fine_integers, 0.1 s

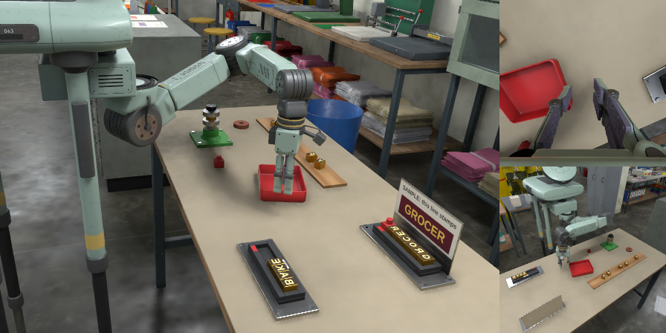R 557 -231 80, 0 -1 -100, -57 -82 1, 37. Base. Camera 88 -1181 612, 33 84 -42, 94 -34 5
55653,-23149,8026,29908,-9373,-3,3676,0,0,0

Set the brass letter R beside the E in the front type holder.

58011,-18577,8027,30634,-6851,-31,3677,-6,8,1
